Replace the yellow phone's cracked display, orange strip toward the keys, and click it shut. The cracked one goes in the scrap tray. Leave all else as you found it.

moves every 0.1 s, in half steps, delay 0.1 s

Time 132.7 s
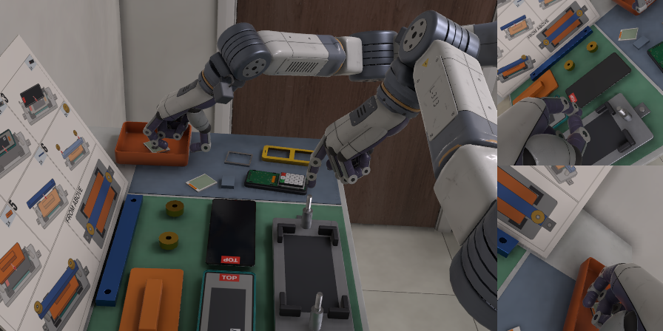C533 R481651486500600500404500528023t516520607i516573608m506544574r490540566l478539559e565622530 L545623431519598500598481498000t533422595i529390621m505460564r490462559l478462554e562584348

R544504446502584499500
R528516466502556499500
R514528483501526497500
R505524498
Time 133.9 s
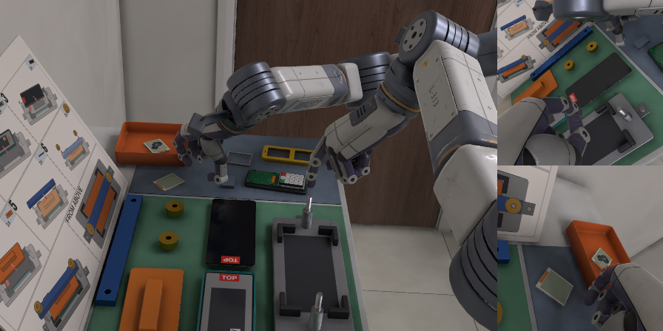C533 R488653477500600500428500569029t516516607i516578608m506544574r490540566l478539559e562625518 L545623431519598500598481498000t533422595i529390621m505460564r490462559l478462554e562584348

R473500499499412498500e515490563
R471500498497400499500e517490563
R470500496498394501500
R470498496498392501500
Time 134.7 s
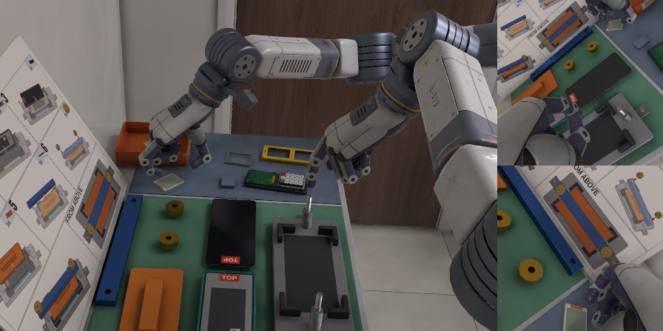C533 R477653476501600501416501446032t515515608i516579609m506544574r490540566l478539559e564618531 L545623431519598500598481498000t533422595i529390621m505460564r490462559l478462554e562584348

R490514498498466501500
hold
hold
hold
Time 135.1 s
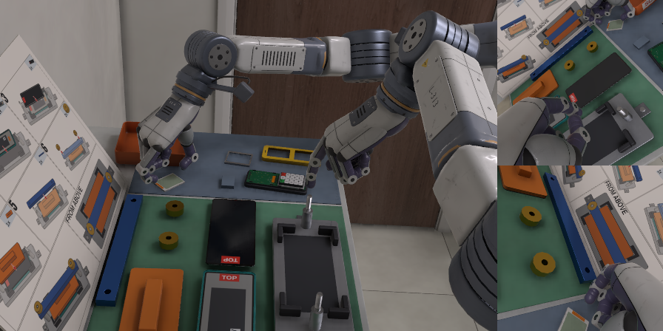C533 R475655475500600500429500429032t515515608i516579609m506544574r490540566l478539559e563618528 L545623431519598500598481498000t533422595i529390621m505460564r490462559l478462554e562584348

R500502500500500500500
L500500500
hold
R500504500
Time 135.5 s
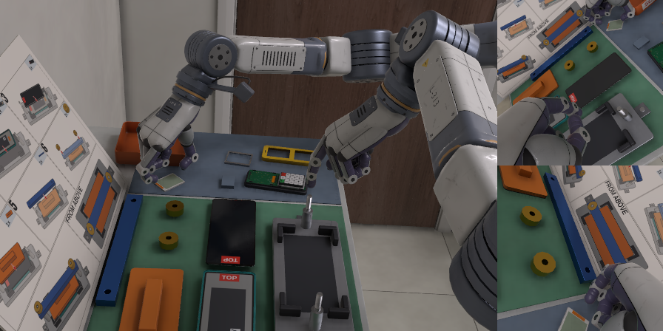C533 R475655475500600500429500429032t515515608i516579609m506544574r490540566l478539559e563618528 L545623431519598500598481498000t533422595i529390621m505460564r490462559l478462554e562584348

R502516504
R501526506
R500526504
R501518502
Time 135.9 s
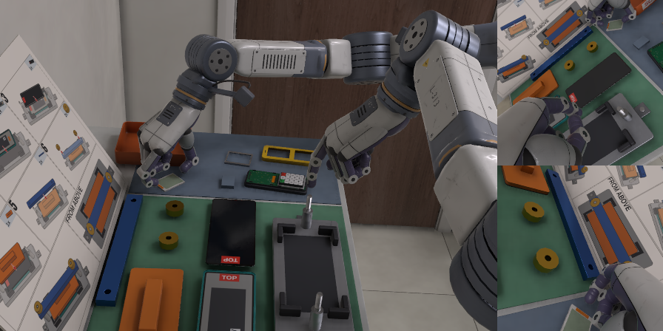C533 R475658476500600500429500429032t515515608i516579609m506544574r490540566l478539559e564620528 L545623431519598500598481498000t533422595i529390621m505460564r490462559l478462554e562584348

hold
hold
R500504500
hold
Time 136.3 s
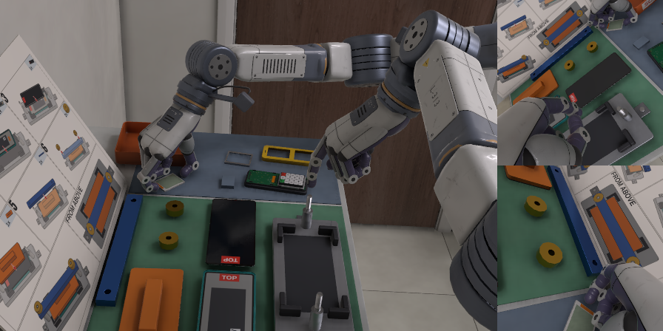C533 R475659476500600500429500429032t516515608i516579609m506544574r490540566l478539559e564620529 L545623431519598500598481498000t533422595i529390621m505460564r490462559l478462554e562584348

hold
R500502500
hold
R500500500t501500501
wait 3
Rt501505498i501495499
hold
hold
Rt500501500
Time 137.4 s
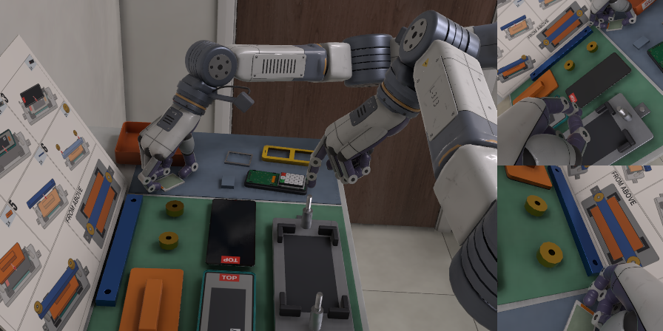C533 R475659476500600500429500429024t516520606i517574608m506544574r490540566l478539559e564620528 L545623431519598500598481498000t533422595i529390621m505460564r490462559l478462554e562584348

Rt500504499i501496498m500500498r500500499l501500499
Rt500499500i500499500m500499500r500500501l501500500
Rt500503499i500496499m500500499r500500499l500500499
Rt500507498i501492498m500500497r500500497l500500498
R500494500t500509498i501491497m500500497l501500497
R502482499t500509498m500500497r500500497l501501497
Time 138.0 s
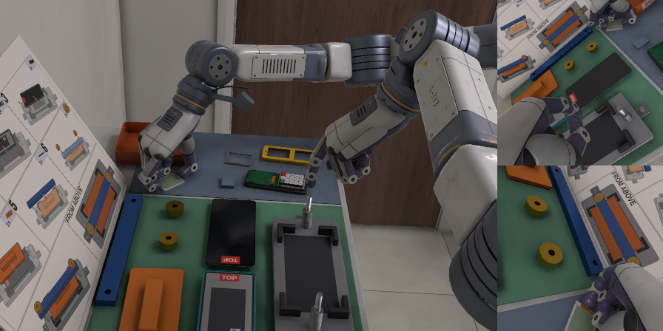C533 R475659476500600500429500429024t516520606i516574607m506544573r490540564l479539558e564620528 L545623431519598500598481498000t533422595i529390621m505460564r490462559l478462554e562584348

R513472499500504500500i501490497m500500497r500500497
R535476495500512500500m500500497l500500498
R549492492500516500500m500500497r500500497l500500498
R542514492500514500500t500508498i501492498m500500497l500500498
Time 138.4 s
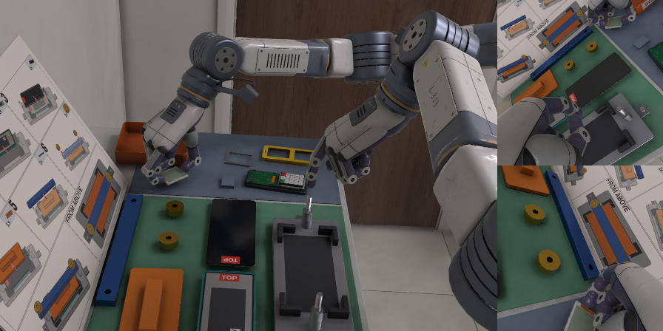C533 R479655475500600500426500433024t516520607i516573608m506544568r490540560l479539555e566621534 L545623431519598500598481498000t533422595i529390621m505460564r490462559l478462554e562584348

R524524496500508500500t500507498i501493498m500500497r500501497l500501498
R510524498t500506498m500500497l500501498
R504514498i501494498
R500506500t500505498m500501498r500501499l500501499
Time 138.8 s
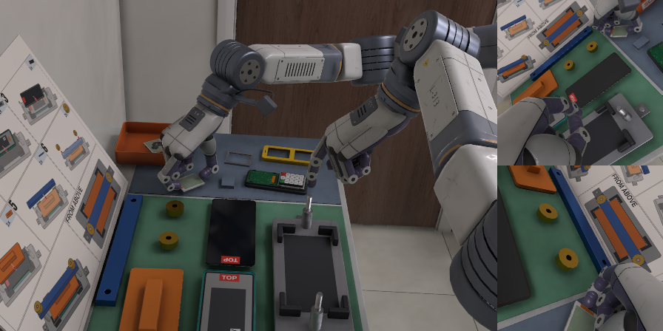C533 R484659474500600500422500437024t516520607i516573608m506544565r490541558l479540552e569623536 L545623431519598500598481498000t533422595i529390621m505460564r490462559l478462554e562584348

Rt500504499i501495498l500501499
Rm500501499r499501499
Rr499501499
Ri500496499
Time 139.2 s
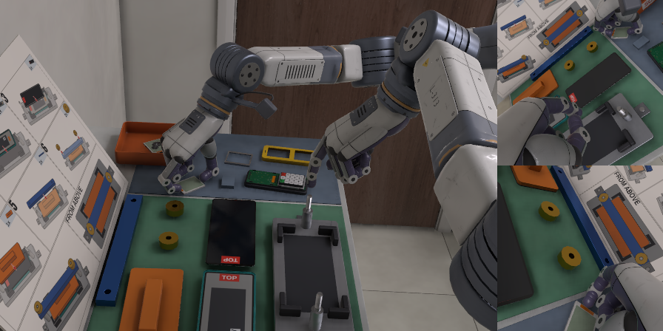C533 R484659474500600500422500437024t516520607i517573608m506545563r490542557l478541551e569624536 L545623431519598500598481498000t533422595i529390621m505460564r490462559l478462554e562584348

R500500500t500502500i500498500
Rt500499500i500501500r501499501
Rt500497500i500503500
Rt499495500i499505500
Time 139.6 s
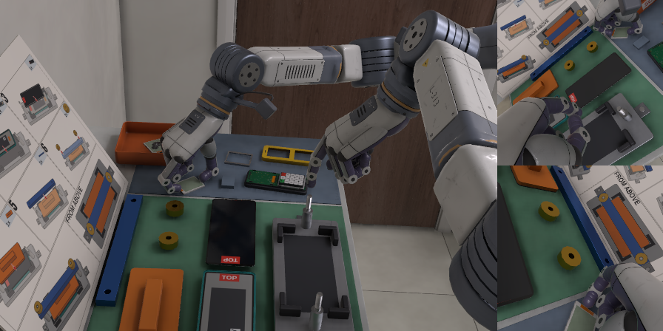C533 R484659474500600500422500437025t516519607i517574608m506545563r490542557l478542551e569624536 L545623431519598500598481498000t533422595i529390621m505460564r490462559l478462554e562584348

Rt499496501i499505501m500499504r500499502l500499501
Rm500498507r499501504l501498505
Rt500499501m500498508r499500505l500499504
Rm500500506r500499503l500499503
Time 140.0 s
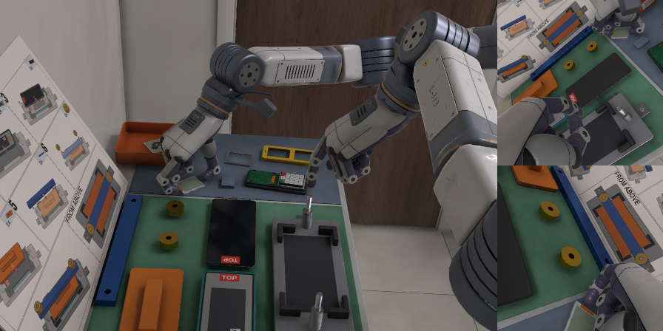C533 R484659474500600500422500437031t515515608i516579608m506544566r490541559l478540553e569624536 L545623431519598500598481498000t533422595i529390621m505460564r490462559l478462554e562584348

R500496500r500500502l500500502
R500490500r500500502
R500490500m500500501r500500502l501500502
Rm500500501r500500502
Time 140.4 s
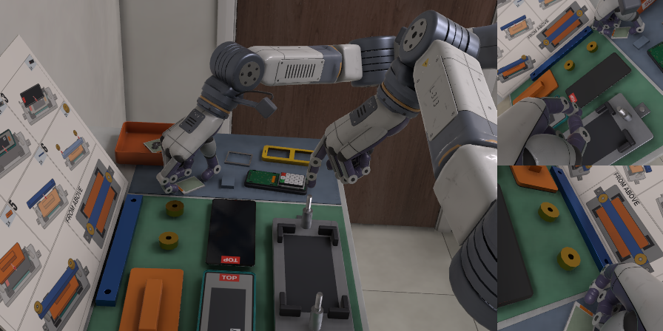C533 R484658474500600500422500437032t516515608i516579609m506544572r490541563l478540557e568623536 L545623431519598500598481498000t533422595i529390621m505460564r490462559l478462554e562584348

Rm500500502r500500502l500500502
Rr500500502l500500502
hold
R500496500t501505498i501495499
R500484500500502500500
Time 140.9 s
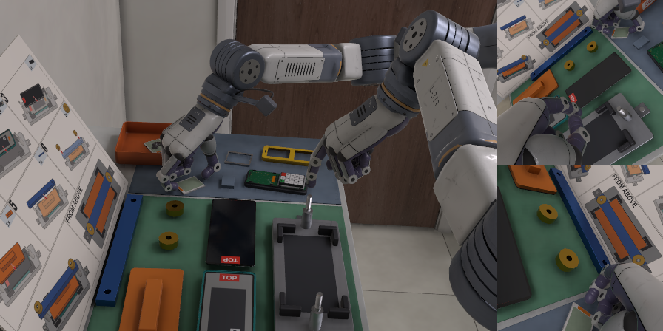C533 R484658474500600500422500437030t516515608i516578609m506543574r490541566l478539559e568623536 L545623431519598500598481498000t533422595i529390621m505460564r490462559l478462554e562584348

R500476500500508500500
R500480500500522500500
R500490500500544500500t500503500i500497499m500500499r500500499l500500499
R500498500500568500500t499500500i500499499m499500500r500499500l501500500e498500496
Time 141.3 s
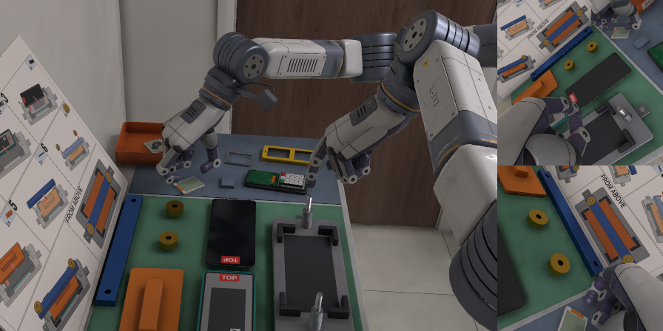C533 R484654474500600500414500450024t517520606i517574608m506543574r490541566l478539559e568622536 L545623431519598500598481498000t533422595i529390621m505460564r490462559l478462554e562584348

R498500501500584500500t500503500i501496499m500500499r500500499l501500499
R498500501500592500500t500499500i500501500m500500501r500500501l500500501
R497500499500596500500i500501501
R499500498502596499500t500499500
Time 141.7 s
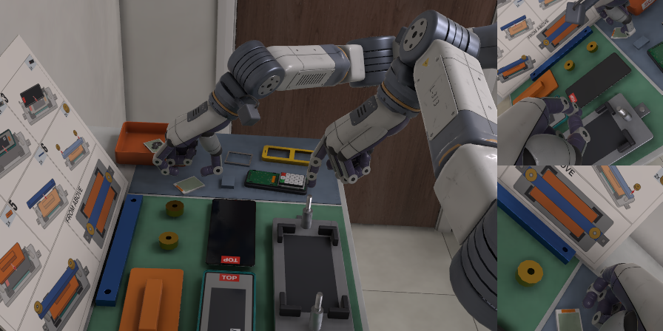C533 R484654475500600499400500508023t516521606i517573607m506543574r490540566l479539559e566623531 L545623431519598500598481498000t533422595i529390621m505460564r490462559l478462554e562584348

R500500500502596499500e472494427
R500500500502594499500
R498500501502584499500
R500502500502564499500
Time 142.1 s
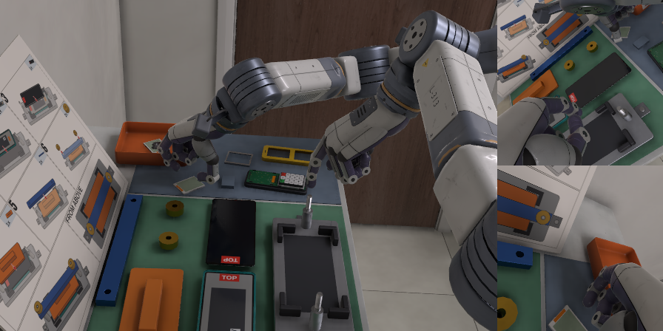C533 R483654475500600499420500560023t516520606i517573608m506543575r490540566l478539560e562623520 L545623431519598500598481498000t533422595i529390621m505460564r490462559l478462554e562584348

R500504500502540499500
R501502502502518499500
hold
R500500500
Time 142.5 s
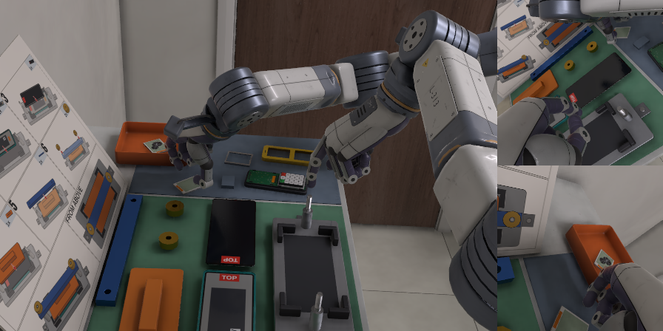C533 R483654475500600500437500578023t516520606i517573608m506543575r490540566l478539560e560621511 L545623431519598500598481498000t533422595i529390621m505460564r490462559l478462554e562584348

hold
hold
hold
R499514498
R498526496500498500500
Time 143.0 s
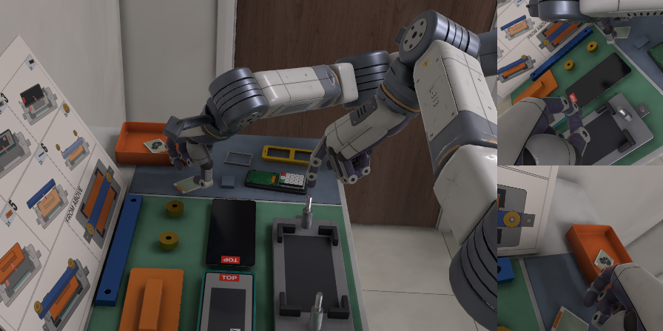C533 R483654475500600500437500578023t516520606i517573608m506543575r490540566l478539560e560621511 L545623431519598500598481498000t533422595i529390621m505460564r490462559l478462554e562584348

R498530496
R499520498
R499510498
hold
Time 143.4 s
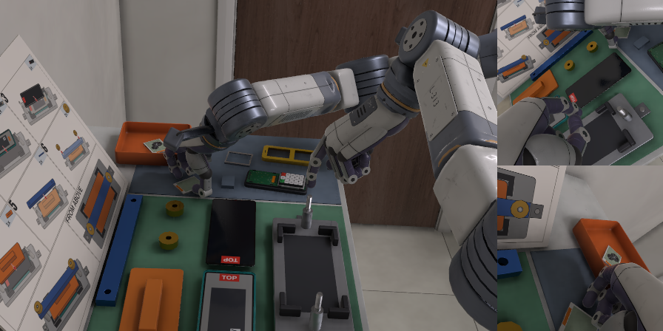C533 R483659474500600500436500577023t516520606i517573608m506543575r490540566l478539560e561623510 L545623431519598500598481498000t533422595i529390621m505460564r490462559l478462554e562584348

R500500500
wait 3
R500502500
hold
hold
Rt501505500i500495500
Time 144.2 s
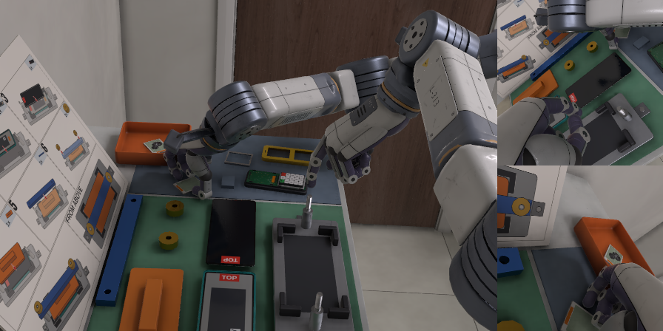C533 R483660474500600500436500577023t516520606i517573608m506543575r490540566l478539560e561624510 L545623431519598500598481498000t533422595i529390621m505460564r490462559l478462554e562584348

hold
hold
Rt500502500i500497500
Rt500499499m500500499
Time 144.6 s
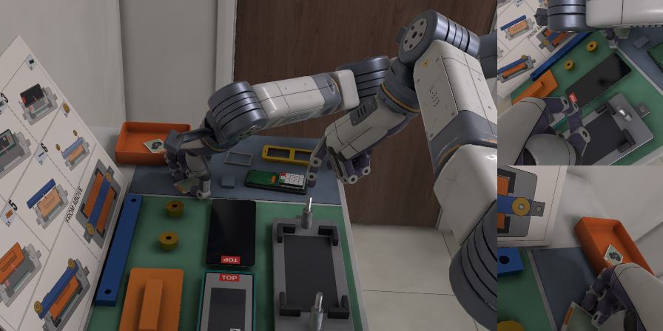C533 R483660474500600500436500577017t517524606i517569608m506543575r490540566l478539560e561624510 L545623431519598500598481498000t533422595i529390621m505460564r490462559l478462554e562584348

Rt500503499i501494498m500500497r500500497l501500498
Rt500507497i501492496
Rt500509498m500500497r500500497l501500497
R500498500t501510497i502490496m500500497r500500497
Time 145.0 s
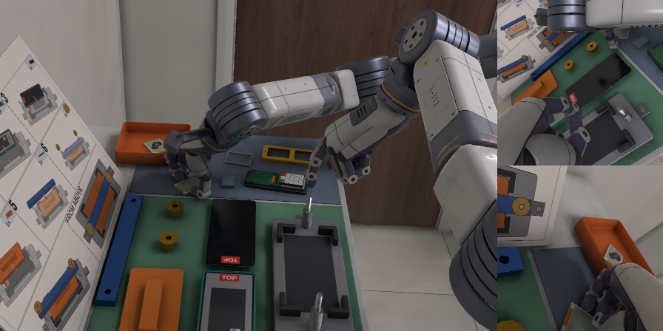C533 R483660474500600500436500577017t517524606i517568607m506543572r490540564l479539558e561624510 L545623431519598500598481498000t533422595i529390621m505460564r490462559l478462554e562584348

R500486500m500500497r500500497l500500498
R500474500500496500500m500500497r500500497l500500498
R510466502498480501500m500500497r500500497l500500498e499488531
R519470504500460500500e509496560
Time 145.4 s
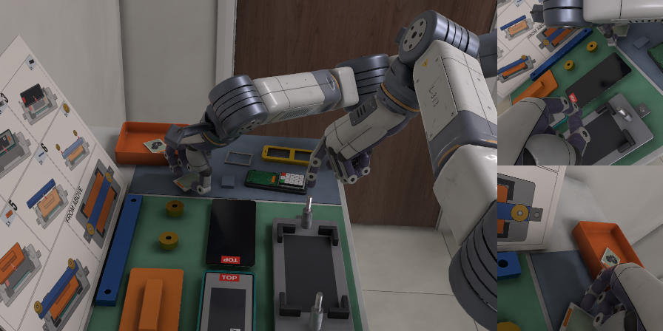C533 R483656474500600500435500576017t517524607i518568607m506544568r490540561l479540555e560623510 L545623431519598500598481498000t533422595i529390621m505460564r490462559l478462554e562584348

R533482510500434500500m500500497r500501497l500501498e522508589
R542494510500416500500e535516605
R548500509500406500500m500500497l500501498e545514611
R548500509499402498500e548506603
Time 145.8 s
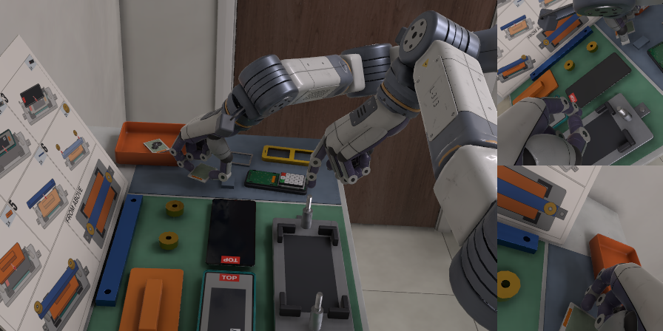C533 R491653476500600501405500531017t517524607i518568607m506544565r490541557l479541553e566624531 L545623431519598500598481498000t533422595i529390621m505460564r490462559l478462554e562584348

R548502509499400498500m500501498r499501499l500501498e549500596
R548500509497402499500
R548500509497402499500
R548500509497402499500i501491497m500501500r500501499
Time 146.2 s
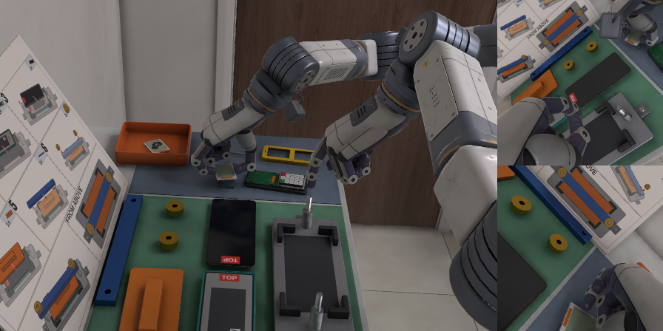C533 R500653477500600501404501472017t517524607i518568607m506545563r490542557l478542551e574624544 L545623431519598500598481498000t533422595i529390621m505460564r490462559l478462554e562584348

R545500508498402501500
R545500508497402499500
R545500508497404499500
R542500510497410499500
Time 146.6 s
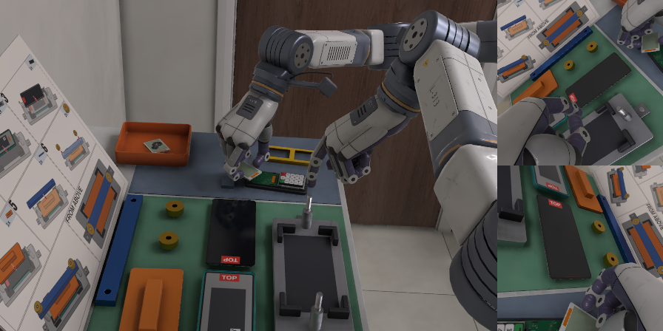C533 R509653479500600501443501418018t517524607i517568608m506545563r490542556l478542551e580622553 L545623431519598500598481498000t533422595i529390621m505460564r490462559l478462554e562584348

R534504507497428499500
R524508505499450498500t500509497r500501500
R512508501499474498500i501491497
R503504501
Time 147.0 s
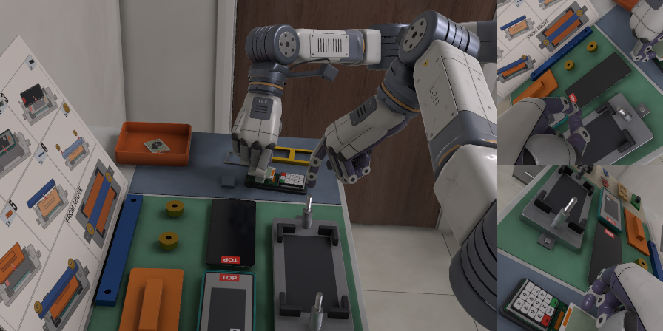C533 R516654480500600500484500401018t517524607i517568608m506545563r490543556l478542551e579623553 L545623431519598500598481498000t533422595i529390621m505460564r490462559l478462554e562584348

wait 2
Rt500507497i501492497
R500504500
R502510499502502499500i501493497
R503514501
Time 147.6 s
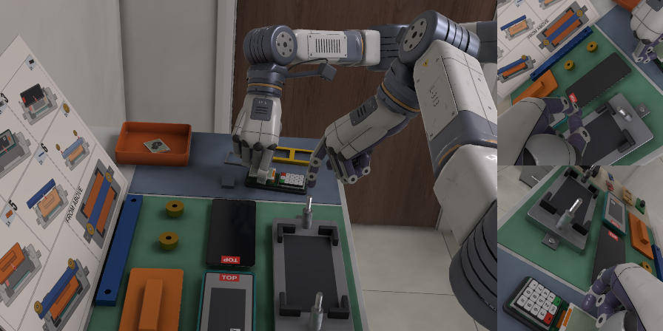C533 R516655480500600499485499401018t517524607i517568608m506545563r490543556l478542551e579623552 L545623431519598500598481498000t533422595i529390621m505460564r490462559l478462554e562584348

R503512501
hold
R500502500
hold
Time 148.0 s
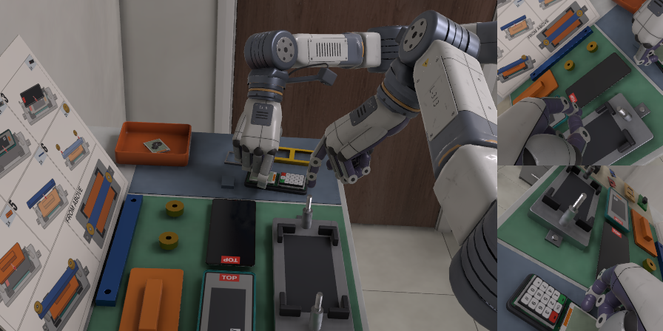C533 R516657480501600500484500401018t517524607i517568608m506545563r490543556l478542551e580624552 L545623431519598500598481498000t533422595i529390621m505460564r490462559l478462554e562584348

hold
Rt500504499i500496499
Rt500501500i500499500
Rt500498500i500502500
Rt499495500i499505500
Rt499491500i499510499m500499503r500499502l500499501
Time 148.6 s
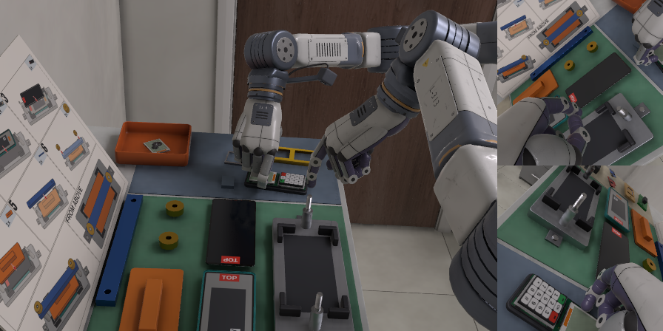C533 R516657480501600500484500401019t517523607i517569608m506545563r490543556l478542551e580624552 L545623431519598500598481498000t533422595i529390621m505460564r490462559l478462554e562584348

Rt499494500i499507499m500499506r500500504l501497503
Rr500499505l501498505
Rm500500506r500497505
R500494500m500500505r500497504l500500502
